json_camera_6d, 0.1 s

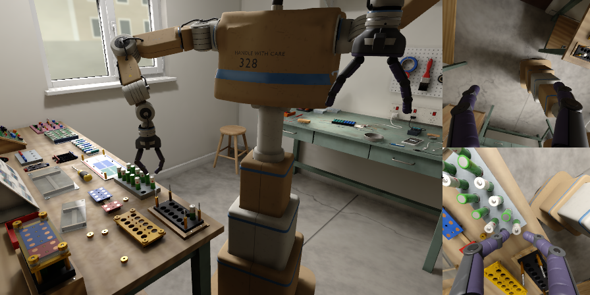R -271 90 1074, 0 93 36, 99 -6 15, 23, tips 0 -20 146, 0 19 147. L 310 -94 590, 0 93 37, -90 -16 40, 126, tips 0 75 146, 0 -74 147. Base. Camera 1371, 0 -93 -36
{"right": {"position": [-0.271, 0.090, 1.074], "rotation": [-0.161, -0.360, 0.919, 0.987, -0.062, 0.149], "gripper": 0.023, "thumb": [0.000, -0.020, 0.146], "index": [0.000, 0.019, 0.147]}, "left": {"position": [0.310, -0.094, 0.590], "rotation": [-0.431, 0.331, -0.839, -0.902, -0.157, 0.402], "gripper": 0.126, "thumb": [0.000, 0.075, 0.146], "index": [0.000, -0.074, 0.147]}, "base": [0.000, 0.000, 0.000]}

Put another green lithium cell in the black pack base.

{"right": {"position": [-0.272, 0.094, 1.076], "rotation": [-0.161, -0.358, 0.920, 0.987, -0.060, 0.149], "gripper": 0.023, "thumb": [0.000, -0.019, 0.146], "index": [0.000, 0.019, 0.147]}, "left": {"position": [0.310, -0.093, 0.590], "rotation": [-0.431, 0.331, -0.839, -0.902, -0.158, 0.401], "gripper": 0.126, "thumb": [0.000, 0.075, 0.146], "index": [0.000, -0.074, 0.147]}, "base": [0.000, 0.000, 0.000]}
